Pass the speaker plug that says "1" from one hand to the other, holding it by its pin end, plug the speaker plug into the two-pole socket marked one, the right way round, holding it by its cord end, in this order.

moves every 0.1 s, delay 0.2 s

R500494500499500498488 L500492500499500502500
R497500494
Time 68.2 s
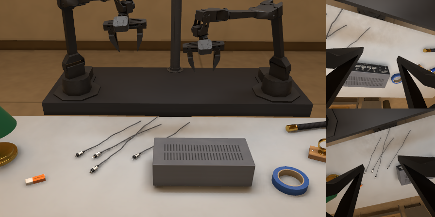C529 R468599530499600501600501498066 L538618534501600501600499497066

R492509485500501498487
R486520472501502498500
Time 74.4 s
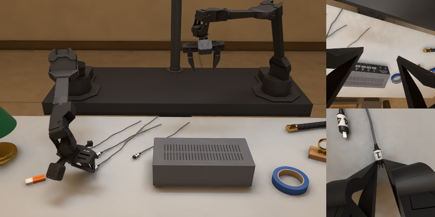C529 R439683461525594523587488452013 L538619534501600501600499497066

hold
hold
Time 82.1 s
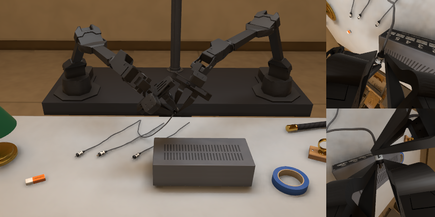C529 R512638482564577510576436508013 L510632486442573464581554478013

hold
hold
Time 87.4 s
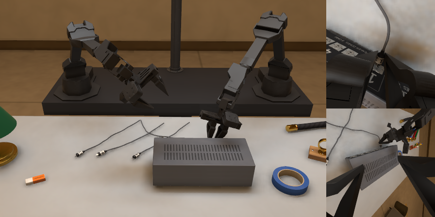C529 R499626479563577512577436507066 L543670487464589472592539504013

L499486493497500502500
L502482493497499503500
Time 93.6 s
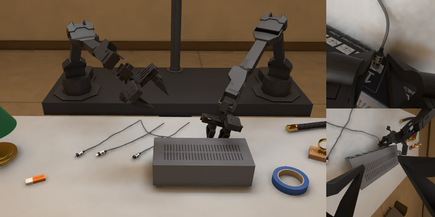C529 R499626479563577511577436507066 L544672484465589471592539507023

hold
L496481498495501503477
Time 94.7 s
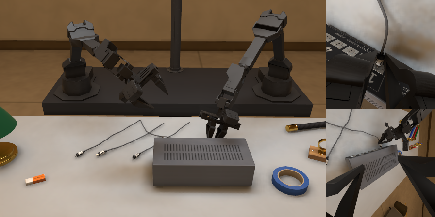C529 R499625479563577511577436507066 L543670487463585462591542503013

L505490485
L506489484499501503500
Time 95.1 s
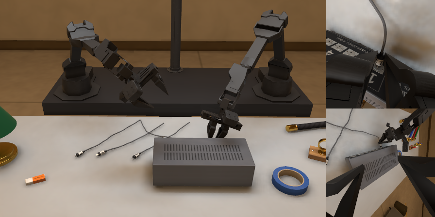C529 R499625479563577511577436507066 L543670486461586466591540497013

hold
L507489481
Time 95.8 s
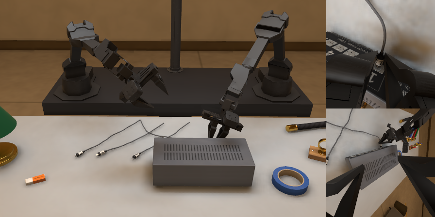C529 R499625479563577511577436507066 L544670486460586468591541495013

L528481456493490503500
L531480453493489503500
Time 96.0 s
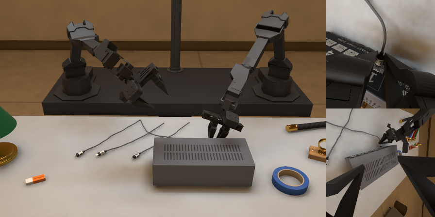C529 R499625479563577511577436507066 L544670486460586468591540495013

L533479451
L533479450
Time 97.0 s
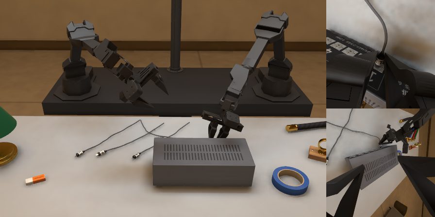C529 R499625479563577511577436507066 L544670485461586468592540497013

L537478447
hold
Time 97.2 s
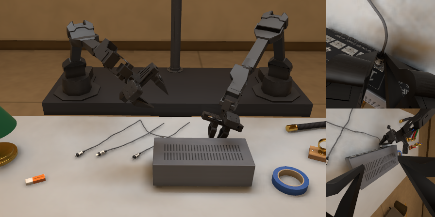C529 R499625479563577511577436507066 L544670484461586467592540497013

L538478446
hold
L538478446
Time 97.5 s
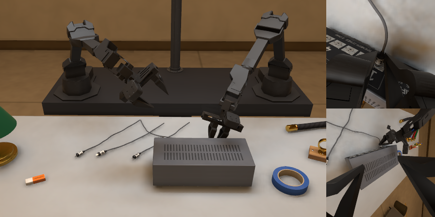C529 R499625479563577511577436507066 L544670484461586467591540498013

hold
hold
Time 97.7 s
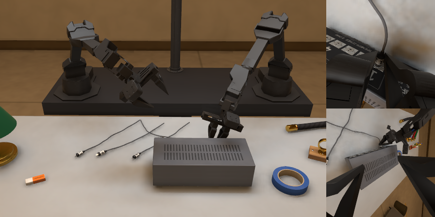C529 R499625479563577511577436507066 L544670484461586467592540498013

L529477455492491503500
L520476464493492503500
L512478473494495503500
L505480482495497502500
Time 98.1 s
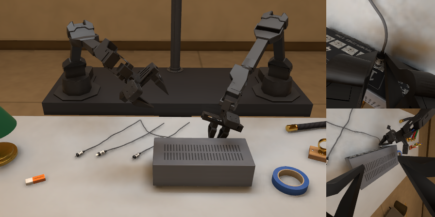C529 R499625479563577511577436507066 L544670484461586467592540498013

L498483492496500502500
L492485501497502502500
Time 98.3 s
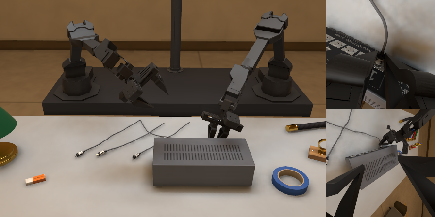C529 R499625479563577511577436507066 L544670484462586467592540498013

L491485502
hold
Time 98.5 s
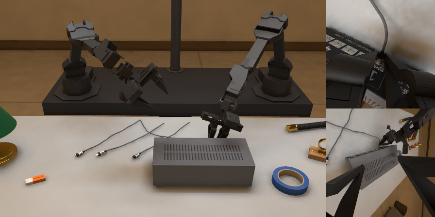C529 R499625479563577511577436507066 L544670484462586467592540498013

hold
L494486500497501501519
L495486497
L496486496497500502500
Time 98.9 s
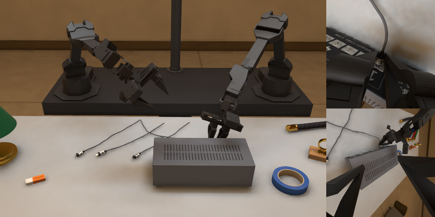C529 R499625479563577511577436507066 L543670484462586467592540499013

L498485495
L500479498
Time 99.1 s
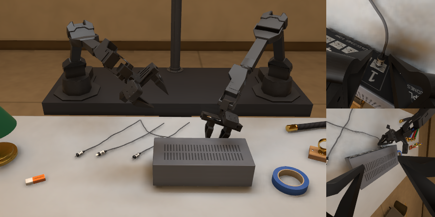C529 R499625479563577511577436507066 L543670485462586467592539498032

L503472502
L506463507
L507456512497500502518
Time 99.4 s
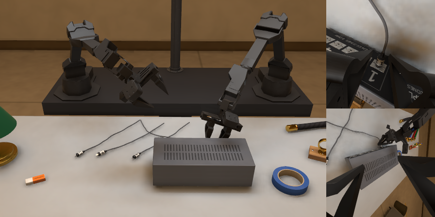C529 R499625479563577511577436507066 L543670485462586467592539498032

L508455515
L508456518497500502525
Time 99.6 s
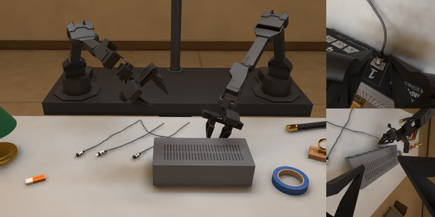C529 R499625479563577511577436507066 L544668486462586467592540498032

L507457521
L507457522
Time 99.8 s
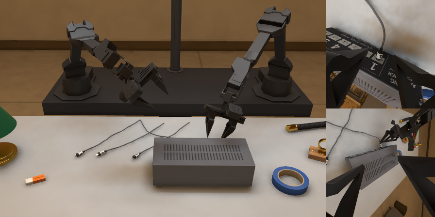C529 R499625479563577511577436507066 L546663488462586466592540499050

L507457522
L507458522
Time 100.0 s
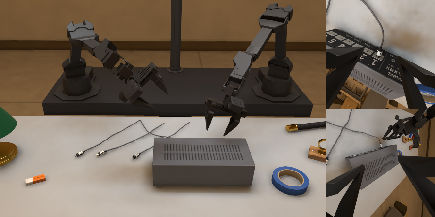C529 R499625479563577511577436507066 L548658491462586466592540499066

L507463519
L505468515
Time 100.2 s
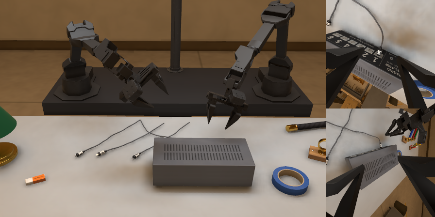C529 R499625479563577511577436507066 L549654494462586466592540499066

L503476509
hold
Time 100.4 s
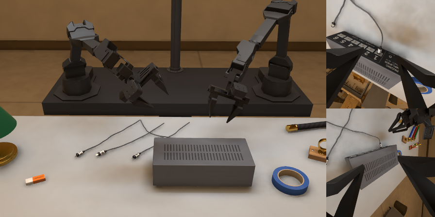C529 R499625479563577511577436507066 L550650497462586466592540499066

hold
hold
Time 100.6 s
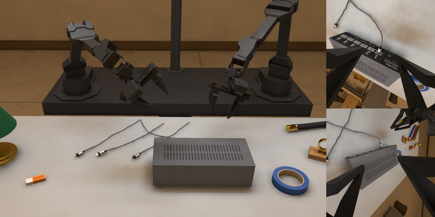C529 R499625479563577511577436507066 L551646500462586466592540498066

hold
hold
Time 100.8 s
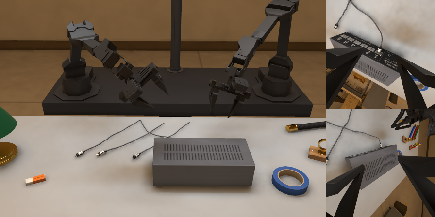C529 R499625479563577511577436507066 L551646500462586466592540498066

hold
hold
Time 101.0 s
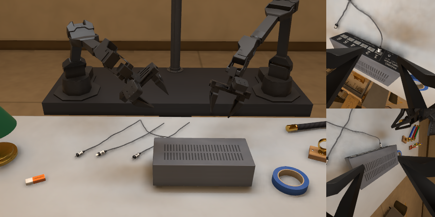C529 R499625479563577511577436507066 L551646500462586466592540498066

hold
hold
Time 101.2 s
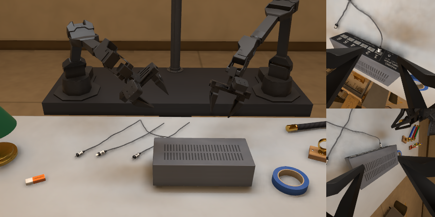C529 R499625479563577511577436507066 L551646500462586466592540498066

hold
hold
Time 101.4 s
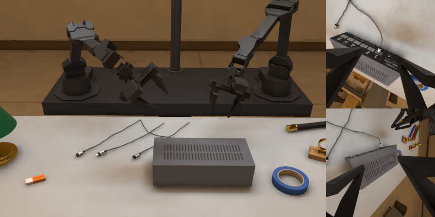C529 R499625479563577511577436507066 L551646500462586466592540498066

done
